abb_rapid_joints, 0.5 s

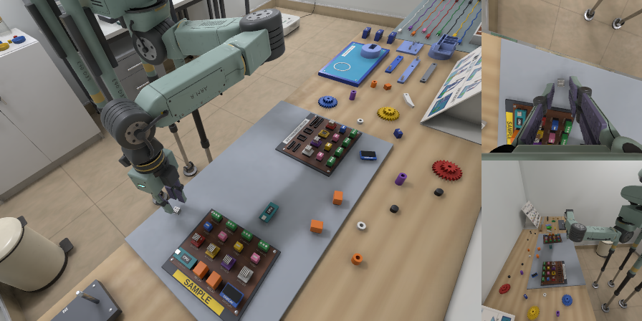R joints -13 99 88 113 80 88 67, 553 -313 60, -1 0 -100, -23 97 0, 26. Torso joints 614. Base. Camera 931 -442 570, -47 47 -75, 78 61 -10
MoveAbsJ [-13.3,99.1,88.0,112.8,80.5,88.3,67.1], vmax, fine, tool0;
g_MoveTo 25.9;
Set_torso [613.6];
Set_base [0.0,0.0,0.0];

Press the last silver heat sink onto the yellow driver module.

MoveAbsJ [-13.1,98.0,89.6,112.9,82.2,87.0,66.6], vmax, fine, tool0;
Set_base [0.0,-0.1,0.0];
